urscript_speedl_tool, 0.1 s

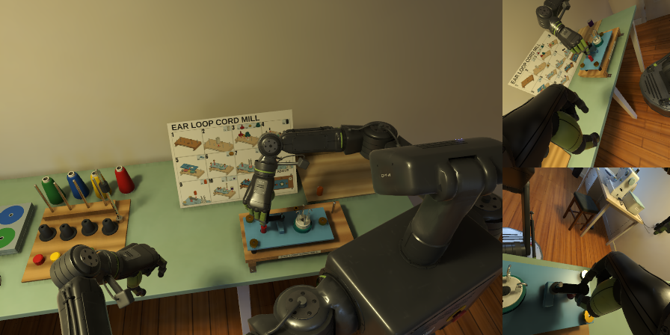R 12 867 648, 1 100 -1, -32 0 -95, 8, tips 17 30 124, 17 62 125, 6 45 63, -10 43 56, -22 42 50. L -253 774 404, 1 100 -1, -61 0 -79, 25, tips 15 -19 125, 15 -74 125, 7 -44 74, -10 -40 66, -21 -39 60. Base. Camera 1770, -2 71 70, 100 3 0

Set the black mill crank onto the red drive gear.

speedl(in_tool([-0.006, 0.002, 0.013, -0.08, 0.05, -0.09]), a=5) # right
rq_move(255) # right
set_thumb([0.000, 0.000, 0.000]) # right
set_index([0.000, 0.000, 0.000]) # right
set_middle([0.000, 0.000, 0.000]) # right
set_ring([0.000, 0.000, 0.000]) # right
set_little([0.000, 0.000, 0.000]) # right
speedl(in_tool([0.000, 0.000, 0.000, 0.00, 0.00, 0.00]), a=5) # left
rq_move(189) # left
set_thumb([0.000, 0.000, 0.000]) # left
set_index([0.000, 0.000, 0.000]) # left
set_middle([0.000, 0.000, 0.000]) # left
set_ring([0.000, 0.000, 0.000]) # left
set_little([0.000, 0.000, 0.000]) # left
set_base([0.000, 0.000, 0.00])
